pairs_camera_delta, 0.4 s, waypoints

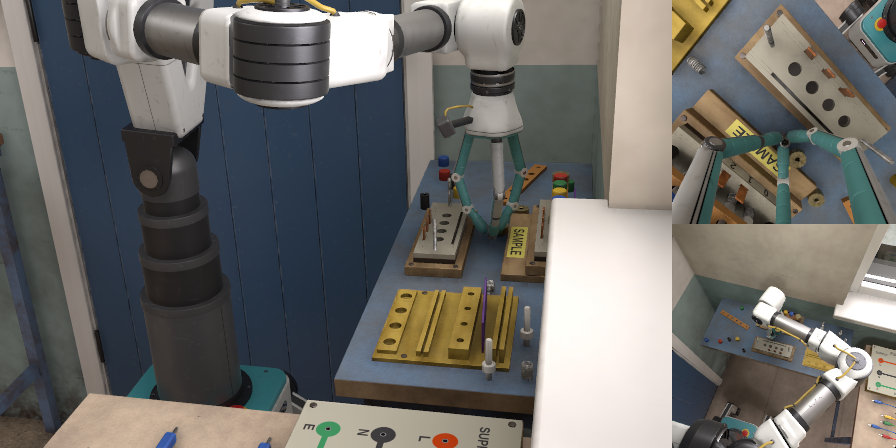R 227 3 1280, 7 91 41, -1 -41 91, 8, tips 0 -9 200, 10 5 201, -9 4 200. Base. Camera 569, -7 -91 -41

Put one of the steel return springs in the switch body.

position x=-49 y=-45 z=+19 rotation rx=-0.6 ry=-5.5 rz=-2.3 grip=-8 thumb thumb_x=+0 thumb_y=+8 thumb_z=-3 index index_x=-17 index_y=-8 index_z=-7 middle middle_x=+15 middle_y=-6 middle_z=-6 | base forward=+0 left=+0 turn_left=+0.0
